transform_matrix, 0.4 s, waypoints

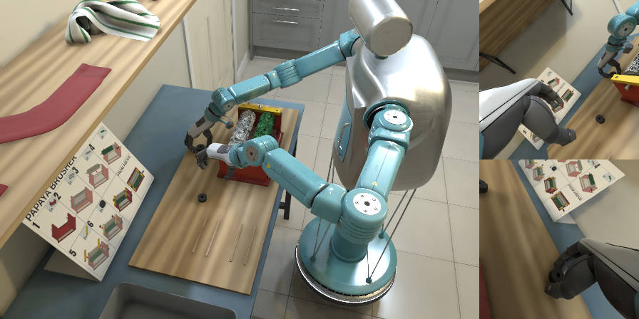R 647 -28 27, 0 0 -100, 94 35 0, 37, tips 15 20 125, 21 72 126, 4 70 125. L 530 283 242, 24 -10 -97, -88 40 -26, 59, tips 15 -10 124, 21 -83 125, 4 -84 125. Base. Camera 366 1063 1086, 8 -70 -71, -100 -10 -2
right matrix: -0.346 0.938 0.000 0.647 0.938 0.346 0.004 -0.028 0.004 0.001 -1.000 0.027; gripper: 0.037; thumb: 0.015 0.020 0.125; index: 0.021 0.072 0.126; middle: 0.004 0.070 0.125
left matrix: -0.414 -0.879 0.238 0.530 -0.910 0.401 -0.105 0.283 -0.003 -0.260 -0.966 0.242; gripper: 0.059; thumb: 0.015 -0.010 0.124; index: 0.021 -0.083 0.125; middle: 0.004 -0.084 0.125
base: 0.000 0.000 0.000

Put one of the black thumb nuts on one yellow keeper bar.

right matrix: -0.345 0.939 -0.001 0.647 0.939 0.345 0.002 -0.028 0.003 0.000 -1.000 0.024; gripper: 0.013; thumb: 0.015 0.027 0.125; index: 0.021 0.063 0.125; middle: 0.004 0.062 0.125
